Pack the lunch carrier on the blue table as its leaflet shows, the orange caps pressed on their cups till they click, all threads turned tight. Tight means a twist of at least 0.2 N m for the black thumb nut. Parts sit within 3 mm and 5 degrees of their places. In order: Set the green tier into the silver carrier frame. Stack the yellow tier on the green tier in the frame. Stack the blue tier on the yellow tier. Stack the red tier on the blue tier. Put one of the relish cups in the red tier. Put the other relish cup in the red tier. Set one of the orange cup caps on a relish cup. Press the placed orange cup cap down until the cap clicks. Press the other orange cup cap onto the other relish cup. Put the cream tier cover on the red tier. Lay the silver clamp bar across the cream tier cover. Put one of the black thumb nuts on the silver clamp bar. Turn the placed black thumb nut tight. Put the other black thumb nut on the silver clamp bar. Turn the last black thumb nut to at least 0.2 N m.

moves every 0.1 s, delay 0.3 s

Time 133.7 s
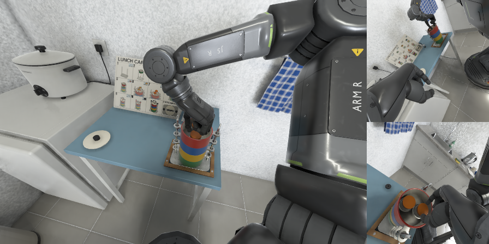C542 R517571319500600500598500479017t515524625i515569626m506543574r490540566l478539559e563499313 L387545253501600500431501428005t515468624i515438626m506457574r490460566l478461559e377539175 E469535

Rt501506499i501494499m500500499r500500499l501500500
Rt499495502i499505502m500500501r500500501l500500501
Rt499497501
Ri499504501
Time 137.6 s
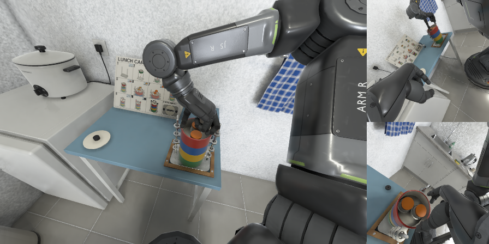C542 R518568319500600500598500480086t515494625i522601626m504590626r490541566l479539560e564499312 L387545253501600500431501428005t515468624i515438626m506457574r490460566l478461559e378539175 E469535

hold
hold
R501485499t500508501i501500499m500496500
R500470500t500513501i501494499m500490500
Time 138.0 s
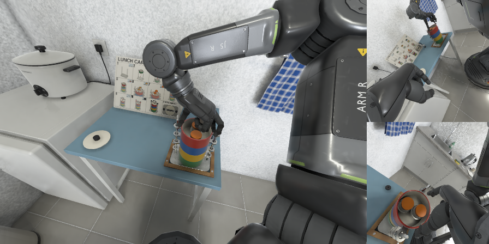C542 R518568319500600500598500480096t515488623i523601626m506606625r490541566l479539560e564499312 L387545253501600500431501428005t515468624i515438626m506457574r490460566l478461559e377539175 E469535

R496455501500497500500t500515501i501492499m500488500e497481482
R488451502500492500500t500513500i500493499m500488500e485469468
R473459505500484500500t500513500i500492499m500488500e470469469
R459475508500477500500t500513500i500488500m500488500e459481482
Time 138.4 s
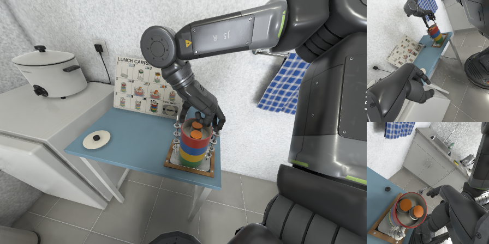C542 R518563319500600500598500480090t515495624i524598627m506602625r490541566l479539560e565498311 L387545253501600500430501428005t515468624i515438626m506457574r490460566l478461559e377539175 E469535

R449497511500472500500t500507500i500488500m500488500e455496498
R446514512500470500500t500504500i500494500m500494500e455506507
R445524513501469500500t500502500i500495500m500495500e456512510
R445526512501469501500i500498500m500499500e458514510
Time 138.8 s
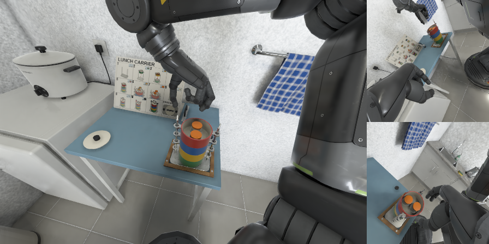C542 R505547322500600500600500503055t515514624i524584625m506584625r490541566l479539560e555488302 L387545253501600500431501428005t515468624i515438626m506457574r490460566l478461559e377539176 E469535

R445527511501469501500t501511499i499494500m500494499r500500498l500500498e460516508
R446526511500469501500t500501500i500499500m500499500r500499500l500499500e463517507
R446527512500469501500t501509499i500495499m500494499r500500499l500500499e464518506
R446527512500469501500t500496500i500501500m500501500r500500501l500500501
